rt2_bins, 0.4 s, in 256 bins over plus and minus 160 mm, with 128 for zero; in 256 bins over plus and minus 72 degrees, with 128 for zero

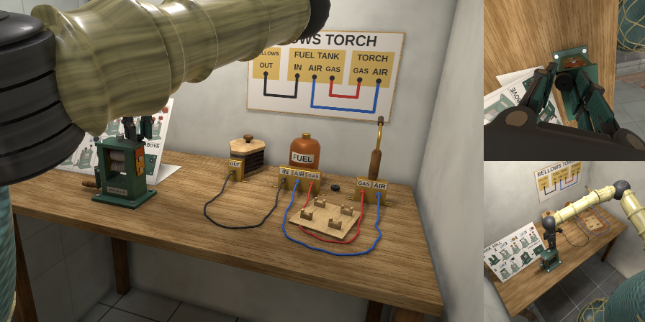R 697 17 204, 0 0 -100, -84 54 0, 34. Base. Camera -169 -507 474, 91 23 -34, 25 -97 3

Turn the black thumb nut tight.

0 128 128 128 128 128 96 216 128 128 128
